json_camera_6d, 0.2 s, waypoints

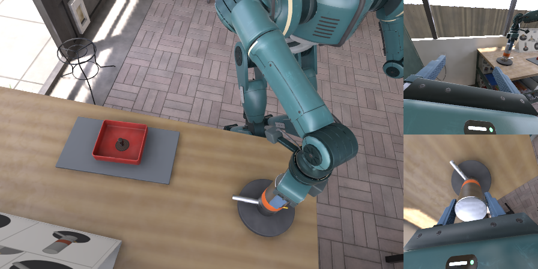R 181 124 583, -7 51 86, 60 -67 44, 63. L 700 -165 654, -43 80 -41, -89 -29 36, 110. Base. Camera 1504, 6 -50 -86
{"right": {"position": [0.181, 0.124, 0.583], "rotation": [-0.794, -0.549, 0.261, 0.604, -0.665, 0.439], "gripper": 0.063}, "left": {"position": [0.700, -0.165, 0.654], "rotation": [-0.164, -0.521, -0.838, -0.887, -0.293, 0.356], "gripper": 0.110}, "base": [0.000, 0.000, 0.000]}

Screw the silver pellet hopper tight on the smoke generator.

{"right": {"position": [0.181, 0.124, 0.583], "rotation": [-0.802, -0.538, 0.258, 0.593, -0.672, 0.443], "gripper": 0.071}, "left": {"position": [0.700, -0.165, 0.655], "rotation": [-0.164, -0.521, -0.838, -0.887, -0.293, 0.356], "gripper": 0.110}, "base": [0.000, 0.000, 0.000]}
